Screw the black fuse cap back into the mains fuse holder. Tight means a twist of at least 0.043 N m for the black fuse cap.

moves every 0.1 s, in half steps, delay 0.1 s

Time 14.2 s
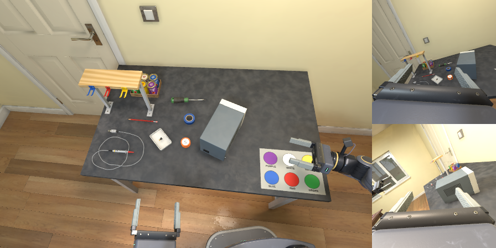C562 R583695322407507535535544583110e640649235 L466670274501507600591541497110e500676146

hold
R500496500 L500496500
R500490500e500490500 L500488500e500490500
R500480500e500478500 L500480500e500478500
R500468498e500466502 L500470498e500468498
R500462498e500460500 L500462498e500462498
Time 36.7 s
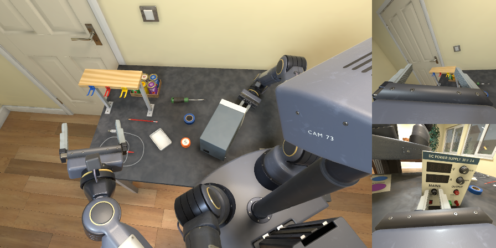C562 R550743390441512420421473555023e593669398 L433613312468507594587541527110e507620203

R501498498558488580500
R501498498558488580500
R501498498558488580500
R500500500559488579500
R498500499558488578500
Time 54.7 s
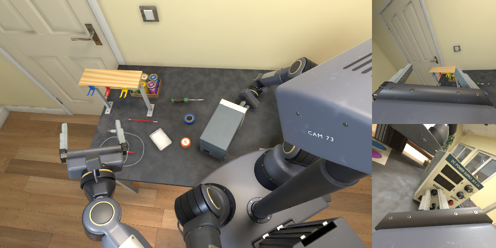C562 R550743390441512420442425531018e606673396 L433613312468507594587541527110e507620203

R501498498565488589488
R501498498564488590500
R501500498550490571500
R500500500525494534500
R500498500492502489500
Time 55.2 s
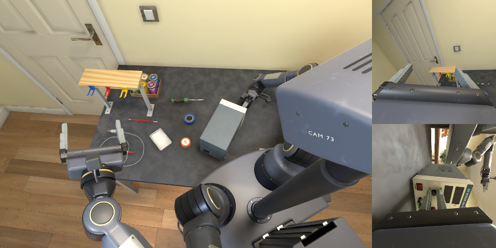C562 R550743390441511420508402480012e615679393 L433613312468507594587541527110e507620203

R500498500462508445500
R498498499443512418500
R498500499436514410500
R498500499436514410500
R498500499438514411500
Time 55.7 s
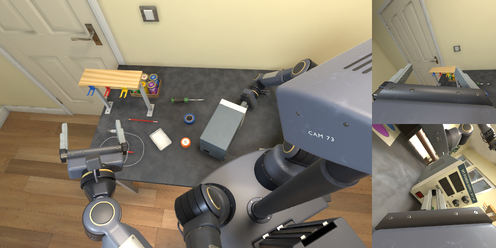C562 R550743390441512420452416523011e609675395 L433613312468507594587541527110e507620203

R500500500436514410500
R500500500434514409500
R501500498435514411500
R499500497436514410500
R499500497434514409500
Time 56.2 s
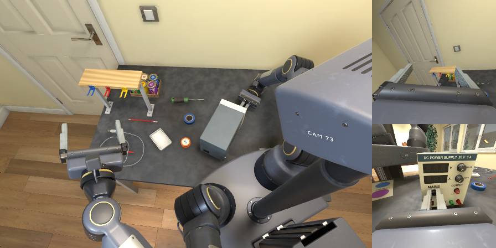C562 R550743390442512420419504559011e599670397 L433613312468507594587541527110e507620203

R499500497438516411500
R501500498437516408500
R501500498436514410500
R501500498437514412500
R501500498436514410500
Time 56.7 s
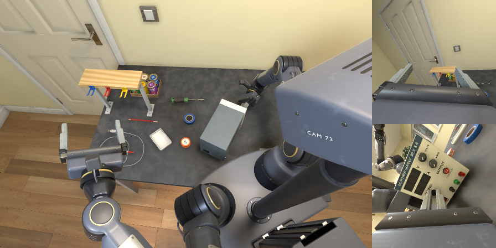C562 R550743390441511420468588535011e589669398 L433613312468507594587541527110e507620203

R501500498452510430500
R501500498478504465500
hold
hold
R502500497500500500510
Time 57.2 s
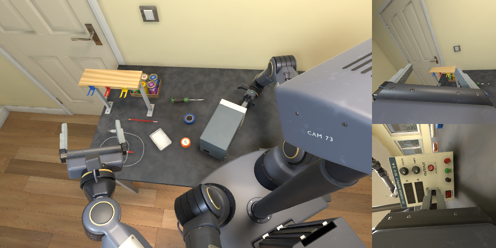C562 R550743390441512420508599509011e584668398 L433613312468507594587541527110e507620203

R502500497500500500507
hold
hold
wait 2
R500498500506500506500
R500498500526494535500
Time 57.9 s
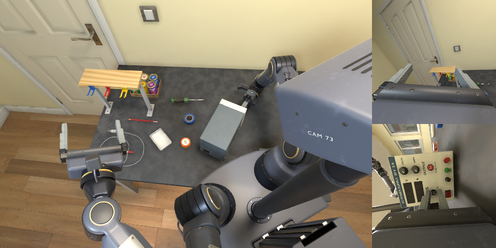C562 R550743390441512420508599509018e584668398 L433613312468507594587541527110e507620203

R501498498548490566500
R501498498558488580500
R501498498559488583500
R498498499557488582500
R500498500560486586500
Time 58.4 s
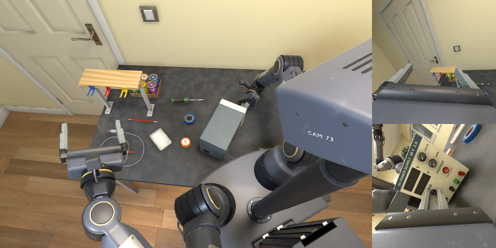C562 R550743390441512420455577545018e590668398 L433613312468507594587541527110e507620203

R501498498561488584500
R501500498561488584500
R501498498560488581500
R501500498560488581500
R501498498559488583500
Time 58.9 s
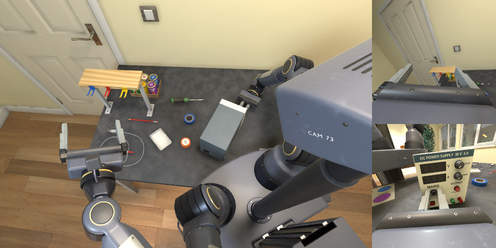C562 R550743390441512420419492558018e600670397 L433613312468507594587541527110e507620203

R501498498561486584500
R500498500561486584500
R499500497559488583500
R499500497559488583500
R501498498559488583482
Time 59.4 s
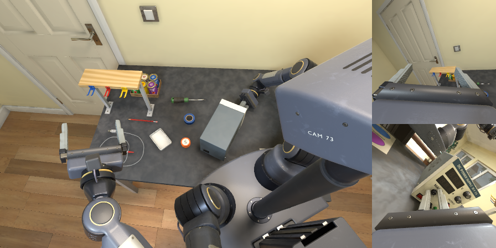C562 R550743390441512420454414521018e609675395 L433613312468507594587541527110e507620203

R500498500561488584500
R501500498556488577500
R501498498536492550500
R501498498508498511500
R501498498477506467500
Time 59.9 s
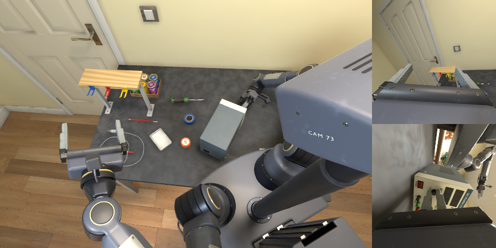C562 R550743390441512420519406472011e616680392 L433613313468507594587541527110e507620203

R501498498452510430500
R501498498442512415500
R501498498438512413500
R499498497437512415500
R499498497438514413500
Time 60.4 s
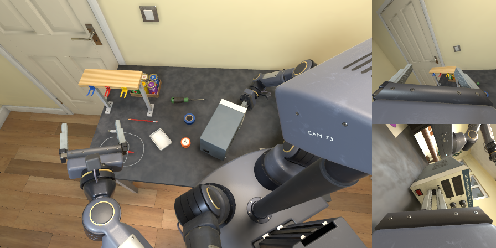C562 R550743390441512420463408513011e610675395 L433613312468507594587541527110e507620203

R499498497438514413500
R501498498437514415500
R501498498437512415500
R501498498437514415500
R501498498439514416500
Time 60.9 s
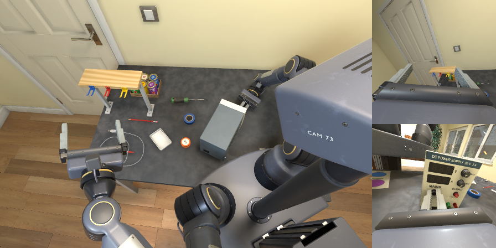C562 R550743390442512420419483556011e600670397 L433613312468507594587541527110e507620203

R499498497439514416500
R499498497439514416500
R499498497439514416500
R501500498440514414500
R501500498438514413500
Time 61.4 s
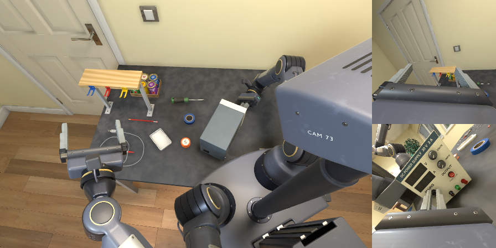C562 R550743390441511420449572547011e591669398 L433613313468507594587541527110e507620203

R501500498440512414500
R499498497443512418500
R499500497464508446500
hold
hold
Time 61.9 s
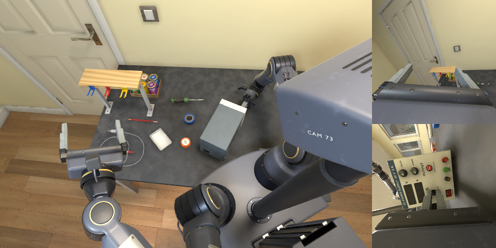C562 R550743390441512420516599503011e583668398 L433613313468507594587541527110e507620203

hold
R500498496500500500513
hold
hold
hold
R508496514509498500516
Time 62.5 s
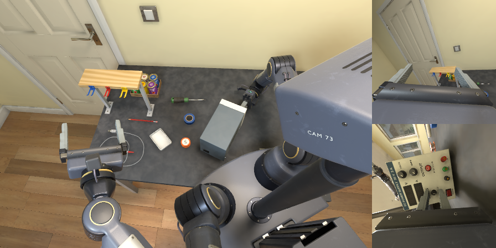C562 R550743389441512420517599502024e583668398 L433613312468507594587541527110e507620203

R522490539522498501500
R534478558533496502500
R538464564535494503500
R536452563535494503500
R534446558536492502500
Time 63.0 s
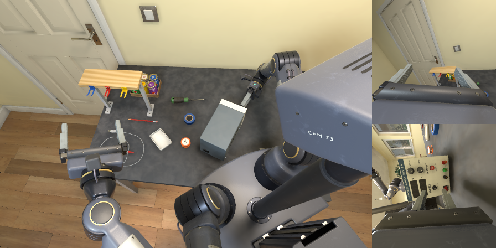C562 R556739400443527422515596523040e585661398 L433613312468507594587541527110e507620203

R527448547534492501500
R518454533533490502500
R513466518524492502500
R506482506512496500500
hold
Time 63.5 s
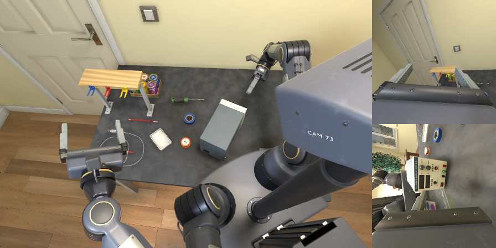C562 R562726412448549430511585551040e587646394 L433613312468507594587541527110e507620203

hold
hold
hold
hold
hold
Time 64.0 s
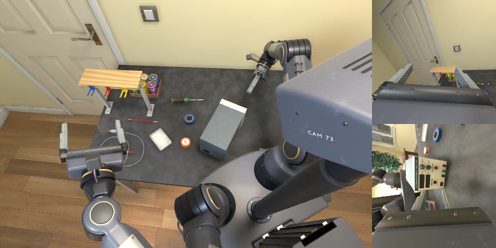C562 R563726412449550430511585552040e587646394 L433613312468507594587541527110e507620203

hold
hold
hold
hold
hold
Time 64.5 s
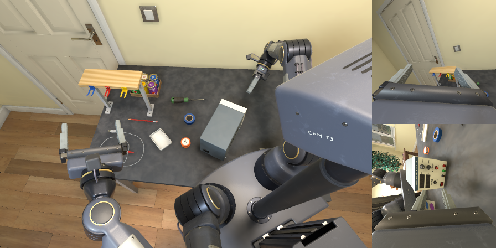C562 R563726412449550430511585552040e587646394 L433613312468507594587541527110e507620203

done
